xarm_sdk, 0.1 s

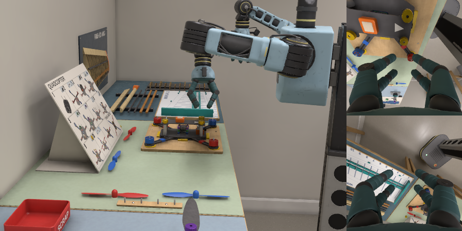R 326 -424 254, 0 0 -100, -70 71 0, 42, tips 19 -29 131, 19 29 131, -19 29 131, -19 -29 131. L 375 30 146, -13 33 -93, -94 -35 0, 30, tips 18 23 131, 19 -23 131, -19 -22 131, -19 23 131. Base. Camera 9 1534 509, 29 -92 -26, -95 -31 2
right.set_servo_cartesian([325.8, -423.7, 254.0, -179.9, 0.1, -135.4])
right.set_gripper_position(319)
right.move_thumb(18.6, -29.2, 130.6)
right.move_index(18.6, 29.0, 131.4)
right.move_middle(-18.6, 29.0, 131.4)
right.move_ring(-18.6, -28.9, 131.4)
left.set_servo_cartesian([375.3, 30.2, 146.2, 179.9, 21.0, -69.4])
left.set_gripper_position(230)
left.move_thumb(18.4, 23.0, 131.2)
left.move_index(18.6, -23.4, 131.0)
left.move_middle(-18.6, -22.3, 130.6)
left.move_ring(-18.6, 23.1, 131.0)
base.move(0.0, 0.0, 0.0)

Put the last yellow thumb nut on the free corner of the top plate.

right.set_servo_cartesian([324.5, -422.6, 254.8, -179.9, 0.1, -135.4])
right.move_thumb(18.6, -29.9, 131.2)
right.move_index(18.6, 29.3, 131.4)
right.move_middle(-18.6, 29.3, 131.4)
right.move_ring(-18.6, -29.3, 131.4)
left.set_servo_cartesian([374.1, 31.0, 146.5, 180.0, 21.0, -69.4])
left.move_thumb(18.4, 22.9, 131.1)
left.move_index(18.6, -23.3, 131.1)
left.move_middle(-18.6, -22.5, 130.5)
left.move_ring(-18.6, 22.7, 131.3)
base.move(4.0, -3.6, -0.6)
